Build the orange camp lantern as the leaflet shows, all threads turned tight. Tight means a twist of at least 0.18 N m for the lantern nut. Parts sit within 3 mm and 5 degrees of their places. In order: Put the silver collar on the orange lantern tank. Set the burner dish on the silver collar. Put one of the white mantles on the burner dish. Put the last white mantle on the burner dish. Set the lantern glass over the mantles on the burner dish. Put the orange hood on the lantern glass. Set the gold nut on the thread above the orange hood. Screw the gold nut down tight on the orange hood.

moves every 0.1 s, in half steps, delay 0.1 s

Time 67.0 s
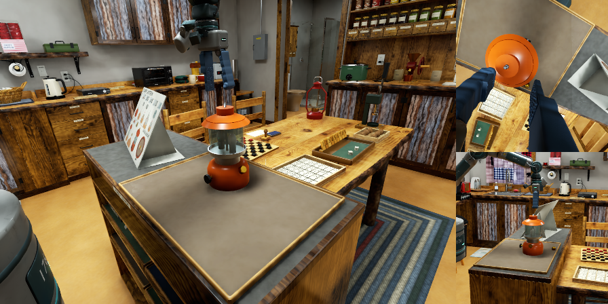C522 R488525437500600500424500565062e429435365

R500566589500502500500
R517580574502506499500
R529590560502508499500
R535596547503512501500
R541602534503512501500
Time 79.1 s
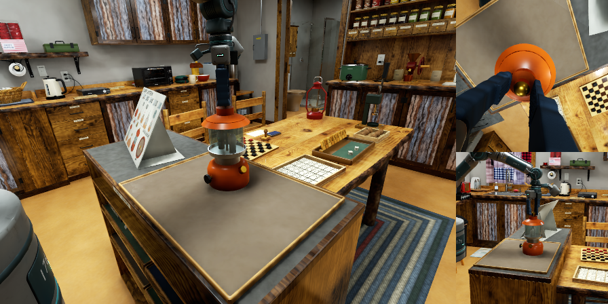C522 R498535426500600499493501600036e435436362

R484498489500392500500
R487498487500392500500
R491496485500390500500
R496498481501390502500
R498498480499390503500
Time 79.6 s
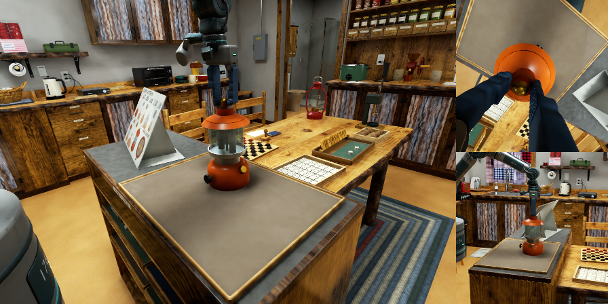C522 R494534424501600500410501544036e432433359

R500498481498390501500
R503498482500392500500
R506498482500392500500
R510496485500390500500
R512496488499390498500
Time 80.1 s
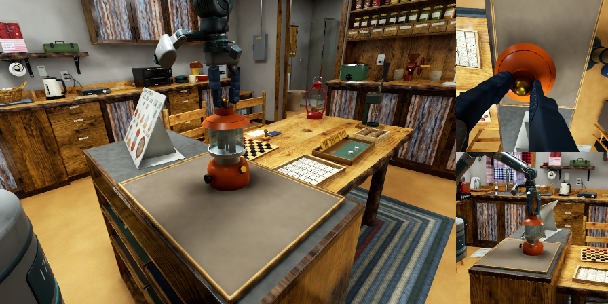C522 R495535419500600501416500446036e432431357

R513498490499390498500
R513498494497390499500
R513498499498392501500
R513498506500392500500
R510498508502398499486
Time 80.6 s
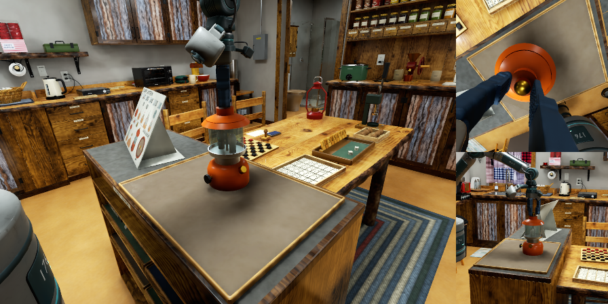C522 R499535418499600500505500400036e435433357

R503498505501436497500
R500496500
R497496499500498500500
R497496499500508500500
R493496497500546500500
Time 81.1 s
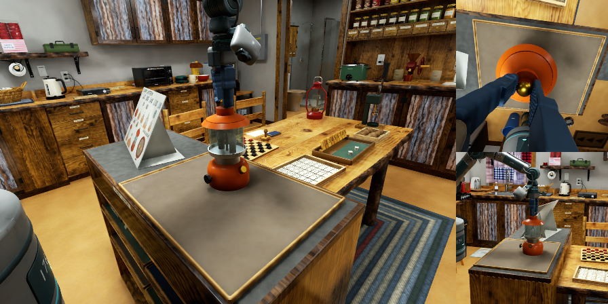C522 R500535419499600500551500414026e436434358

R490496495502588499500
R486496497502608499500
R486496497500610500500
R486496499501610502500
R488496503501610502500
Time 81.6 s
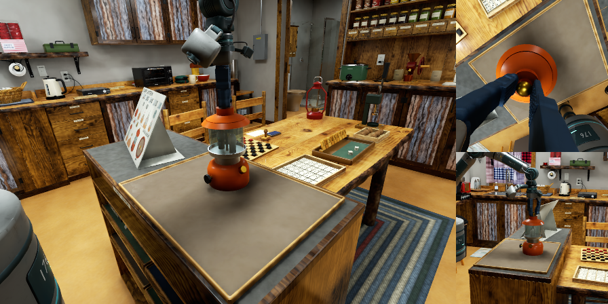C522 R498535419500600500478500402026e434432357

R487496506501610502500
R490496506503610501500
R491496508503610501500
R493496509500610500500
R496496509500610500500
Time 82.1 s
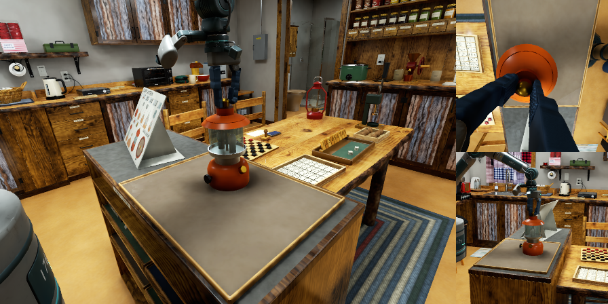C522 R495535421500600500405500470026e433432358

R498496508502610499500
R501496509502610499500
R502496508502610499500
R504496507502610499500
R506496506502610499500
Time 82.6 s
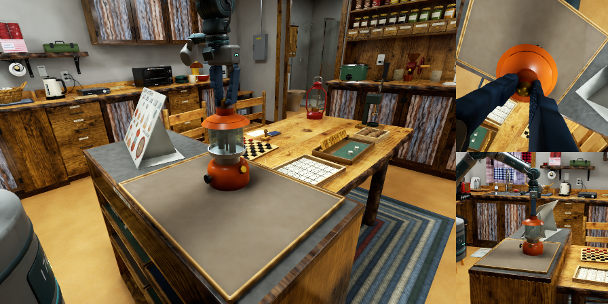C522 R496535424500600499426500567026e433434360

R507496503501610497500
R508496502499610498500
R509498499500610500500
R510498497500610500500
R508498493499610498500
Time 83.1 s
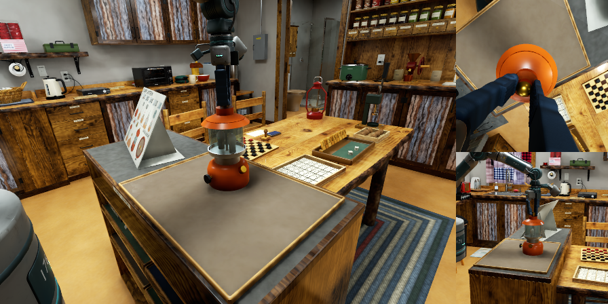C522 R499535425500600499520501598026e435436361

R507496491499610498500
R505496490499610498500
R504498488500610500500
R502496487500610500500
R499496487500610500500
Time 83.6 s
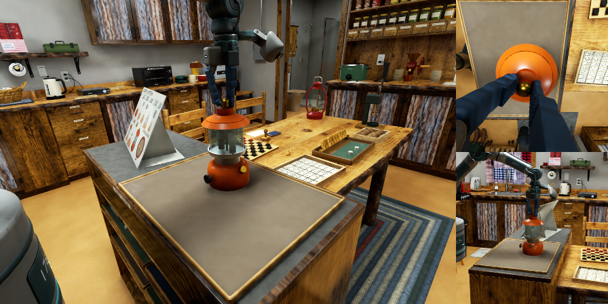C522 R501535423499600500595501532026e437437360

R497496488500610500500
R496496489498602501510
R496496493498564501500
hold
R496498498500502500500
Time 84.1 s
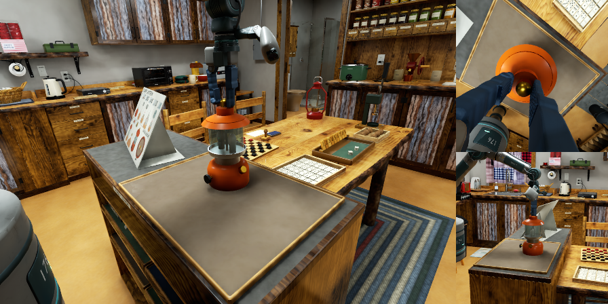C522 R501535421499600500584500446036e436435359

hold
hold
hold
R499498503500452500500
R504498507500406500500
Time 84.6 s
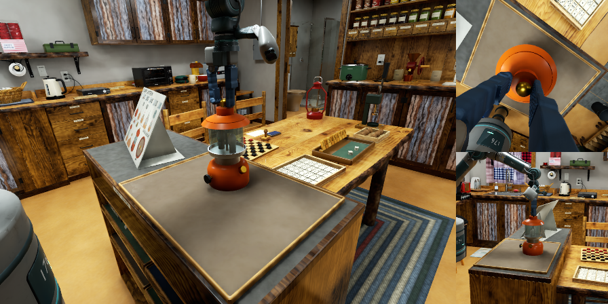C522 R501535420499600500586500448036e436435359

R506498513500390500500
R501498513500390500500
R494498513500390500500
R491498512500390500500
R487498510500390500500
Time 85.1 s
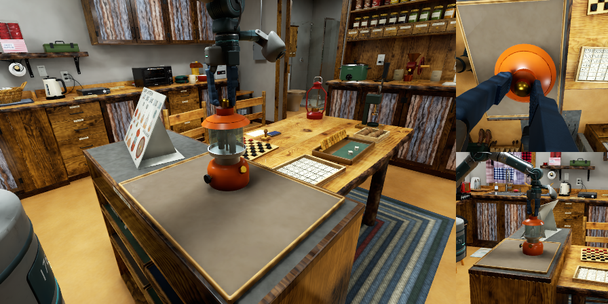C522 R502535424500600499588501547036e437438361

R486498508503390501500
R486496504503390501500
R484496500500390500500
R482498497500390500500
R482498494501390502500
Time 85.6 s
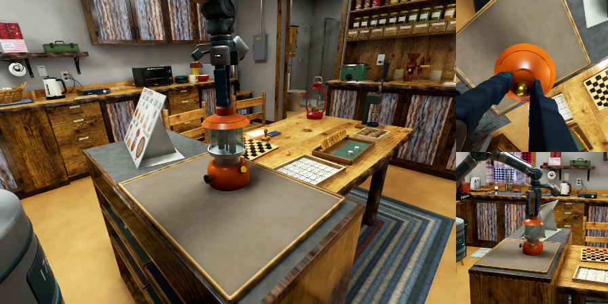C522 R498535426501600499504501600036e435437362

R483496491501392502500
R486498488500392500500
R487498487500390500500
R491496485500390500500
R494496483498390501500
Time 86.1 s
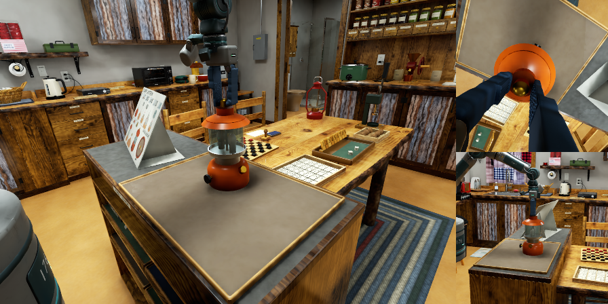C522 R494535424501600500416501554036e432433360

R498498480498390501500
R500498481498390501500
R503498482500390500500
R506498482500392500500
R510496485498392501500
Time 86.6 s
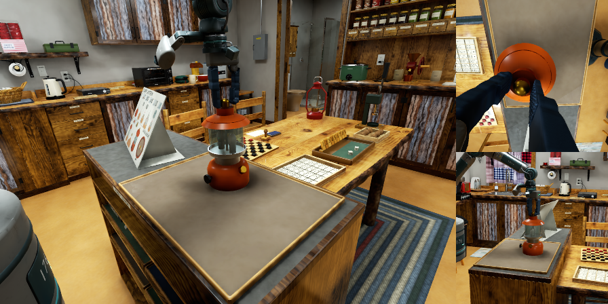C522 R494535420500600501411501454036e432431357

R512498488498390501500
R514498492500390500500
R513498494500390500500
R513496499499390498500
R512498504499390498500
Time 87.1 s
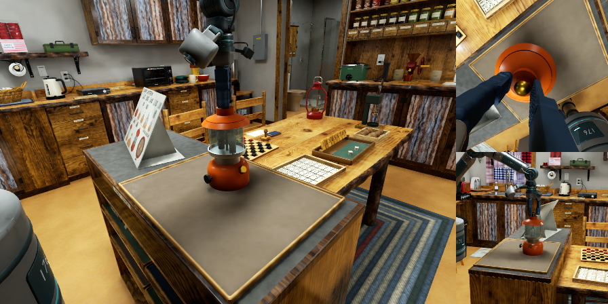C522 R498535418499600500494500400036e434432357

R510498508500398500487
R505498504500436500500
hold
hold
R497496499502508499500
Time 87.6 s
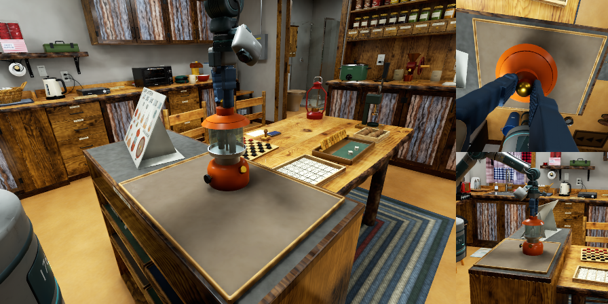C522 R500535419499600499552500414026e436435358

R493496497502546499500
R488496496502588499496
R486496497500608500500
R485496498500610500500
R486498499501610502500
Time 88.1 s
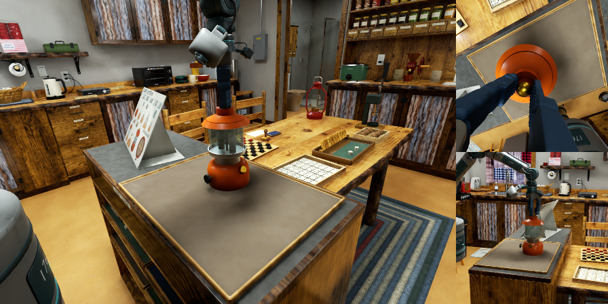C522 R498535419500600500489500401026e434433357

R486498504501610502500
R487498506501610502500
R488498507501610502500
R491498508502610499500
R493498509502610499500
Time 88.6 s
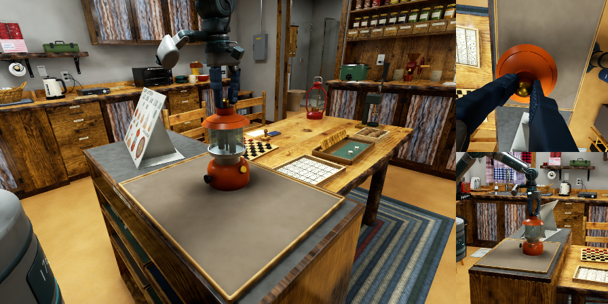C522 R495535420500600500408500460026e433432358

R496496509503610501500
R499496510503608501500
R501496509502608499500
R502496508502610499500
R504496507502610499500
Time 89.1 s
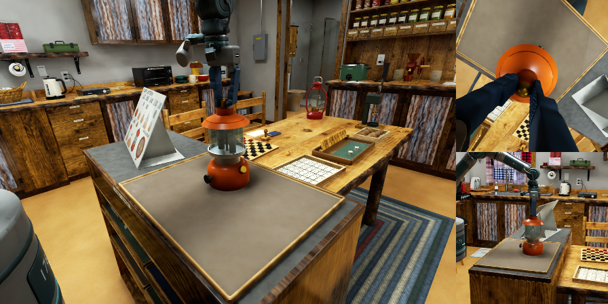C522 R495535424500600500419500558026e433433360

R506496506500610500500
R509496504500610500500
R510498501502610499500
R509496499501610497500
R510496497499610498500
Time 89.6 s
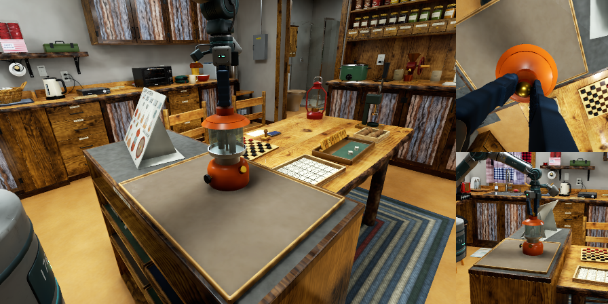C522 R498535425500600500509500600026e435436361

R508498493500610500500
R507498491500610500500
R505498490499610498500
R504498488499610498500
R502498487500610500500
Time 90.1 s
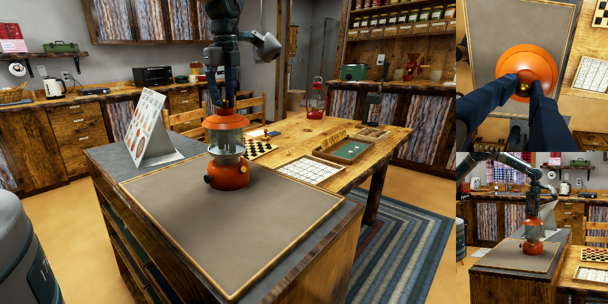C522 R501535424500600500591500542026e437437361

R499498487500610500500
R496498486498610501500
R494498487498602501510
R495496491498564501500
hold
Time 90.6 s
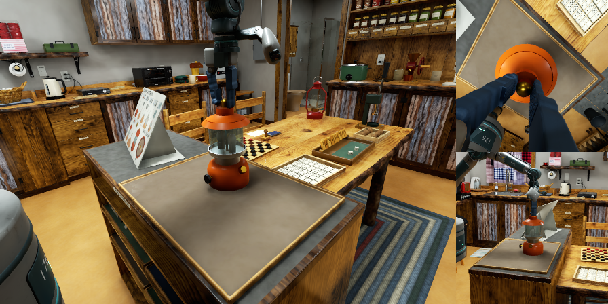C522 R501535421500600500586500449026e436435359

R497496499500502500500
R497498499500500500500
hold
hold
R500498504500452500500
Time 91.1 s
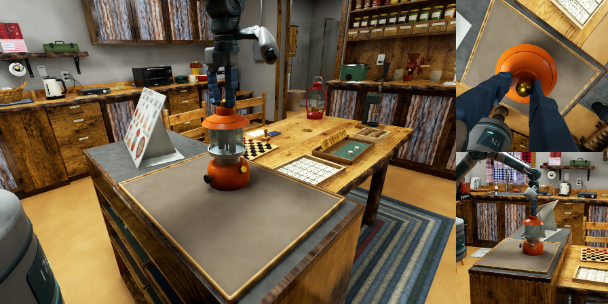C522 R501535420499600499583500445036e436435359

R505496509500406500500
R504498511500390500500
R500498512500390500500
R496496512500390500500
R491496512503390501500
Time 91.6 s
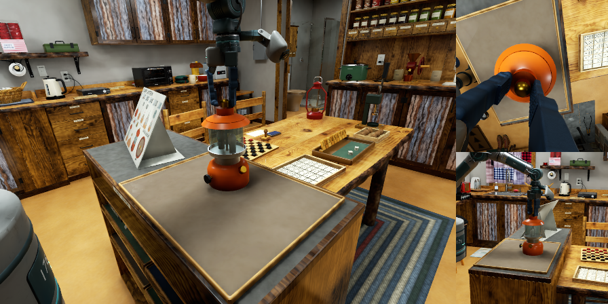C522 R502535423500600499596501528036e437437361

R487498510503390501500
R485498507500390500500
R484496505500390500500
R483498503500390500500
R483498499501390502500
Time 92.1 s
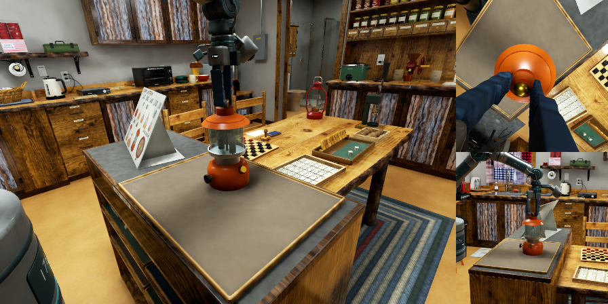C522 R499535426500600499524501597036e436437362

R482496494501390502500
R485496490501390502500
R486498488500390500500
R489498486500392500500
R490496483501392502500
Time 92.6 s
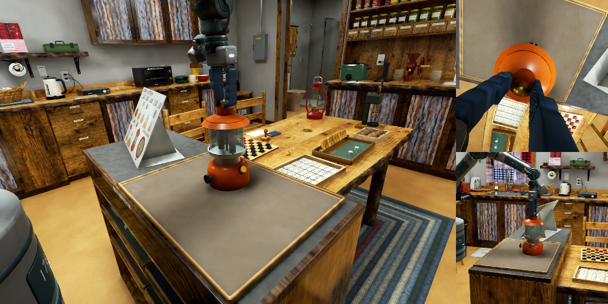C522 R495535425501600500428501570036e433434361

R494498483501390502500
R496498481498390501500
R500496481498390501500
R503498482500390500500
R506498482500390500500
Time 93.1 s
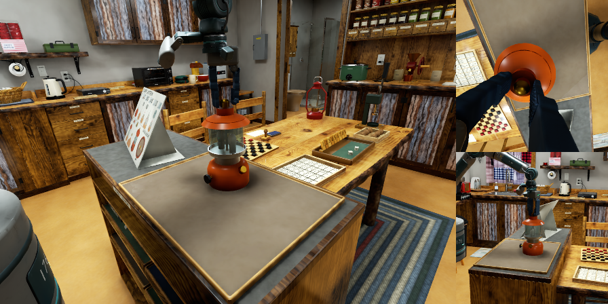C522 R494535421500600501404500474036e432432358

R510498485500392500500
R512498488499392498500
R514498492499390498500
R514496496497390499500
R513498499498390501500
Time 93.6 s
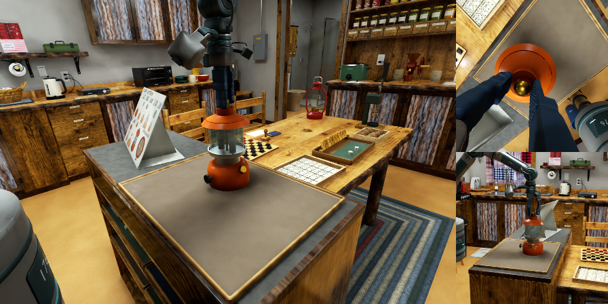C522 R497535418499600501474501404036e433432356

R512498504500390500500
R509498507502398499486
R505496504501436497500
R501496502
R497498499500498500500
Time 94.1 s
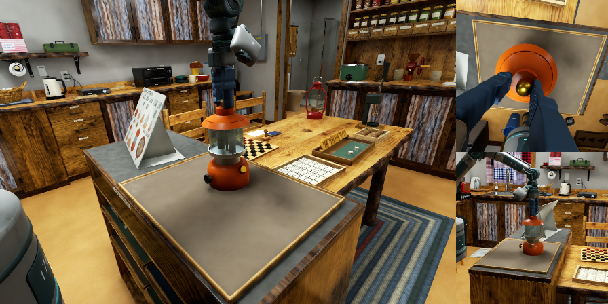C522 R500535419499600500552500414032e436434358

hold
hold
R496498498500508500500
R492498495500546500500
R488498496502588499500
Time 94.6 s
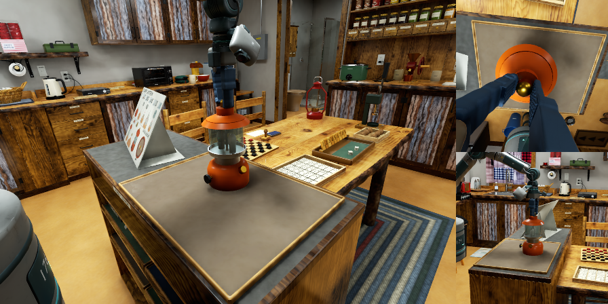C522 R500535419499600500546500411026e436434358

R485498495502606499500
R485498498501610502500
R484498500501610502500
R486498504501610502500
R487498506501610502500
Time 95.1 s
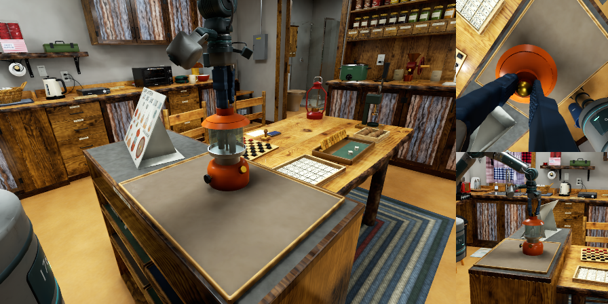C522 R497535419500600500449500414026e434432357

R488498507501608502500
R491498508503608501500
R493498509502610499500
R496498509502610499500
R497498511502610499500
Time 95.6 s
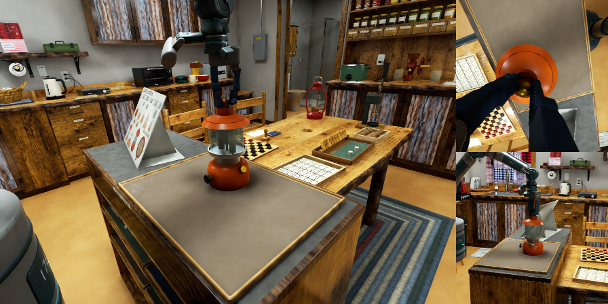C522 R495535422500600500400500500026e433433358

R501498509502610499500
R503498510502610499500
R505498509502610499500
R508498505502610499500
R509498504502610499500
